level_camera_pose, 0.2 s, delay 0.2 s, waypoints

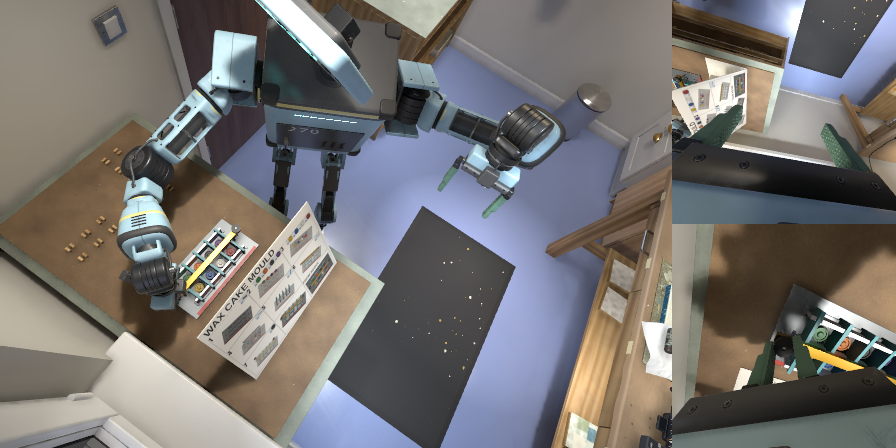R -261 1049 214, 1 100 0, -6 0 100, 25. L 432 695 393, -17 94 -29, 86 0 -52, 110. Base. Camera 1974, 16 90 40, 98 -18 0
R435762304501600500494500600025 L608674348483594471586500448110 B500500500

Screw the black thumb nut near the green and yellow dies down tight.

R435762303501600500567499574015 L608674348483594470586499448110
